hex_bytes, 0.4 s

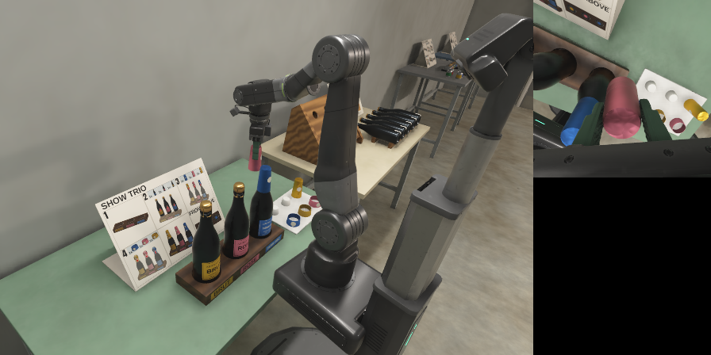R 13 552 1069, 1 100 0, 11 0 99, 43. Base. Camera 1609, 5 52 85, 100 -9 0

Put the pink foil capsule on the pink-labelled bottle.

8FF4C54A880D802A80B3F800800800
